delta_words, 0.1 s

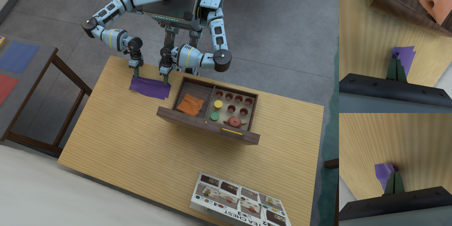R -354 1189 731, -17 87 -46, 29 49 82, 2. L -160 1185 663, -16 87 -46, -29 -49 -82, 2. Base. Camera 1222, -11 93 35, 99 11 0

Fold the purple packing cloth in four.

R right 2 down 6 away 7 tipnear 2 tipleft 1 close 1 L right 3 down 6 away 7 tipnear 2 tipleft 1 close 1 B500500500
